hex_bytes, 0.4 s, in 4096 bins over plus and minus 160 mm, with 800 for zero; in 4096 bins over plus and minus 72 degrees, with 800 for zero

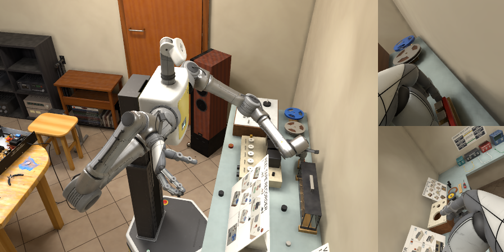R -11 755 727, 88 39 -28, -36 16 -92, 104, tips 9 -10 133, 25 112 135, 7 113 135, -11 113 131. L 624 1273 1328, 13 99 -5, -33 0 -94, 32, tips 13 -15 134, 17 -80 135, 7 -48 74, -11 -44 66. Base. Camera 1305, -1 61 79, 100 1 0

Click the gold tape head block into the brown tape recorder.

8008008008008008000008008008008008008008008008008008008007F77F6700800800800D4B8008008008008008008007FF7C68007EF7C4800800800
